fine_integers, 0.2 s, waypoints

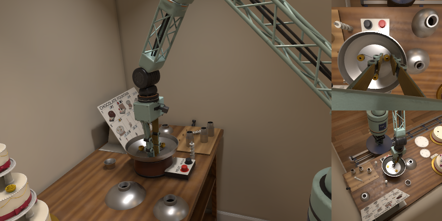R 740 -193 124, 0 0 -100, 14 99 0, 31. Camera 286 708 665, 37 -87 -33, -93 -36 -7
73964,-19300,12444,2217,31312,50,3136

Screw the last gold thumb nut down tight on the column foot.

73948,-19200,12444,-3391,31213,56,3140
